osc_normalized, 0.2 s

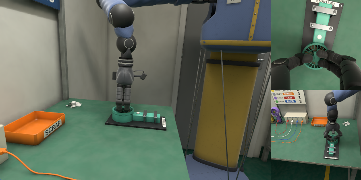R 675 -396 51, 0 -1 -100, 89 45 0, 11, tips 0 -20 158, 15 11 159, -15 17 160. Base. Camera 1256 -57 304, -87 -43 -25, -46 89 5

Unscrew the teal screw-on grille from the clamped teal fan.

[-0.002, 0.002, 0.002, 0.002, -0.002, 0.092, 1.00, 0.000, 0.000, 0.000, 0.000, 0.000, 0.000, 0.000, -0.006, -0.001, 0.000, 0.000, 0.000]
